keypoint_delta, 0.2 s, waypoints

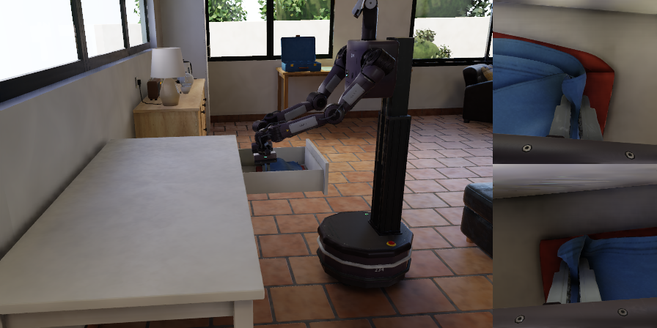R 81 731 2233, 9 99 6, 99 -9 6, 9. L 91 733 2032, 9 99 -5, -99 8 -7, 8. Base. Camera 771, -1 31 95, 100 2 0

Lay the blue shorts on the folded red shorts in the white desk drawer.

R501503501501500500492501499 L500501500503500500494501499
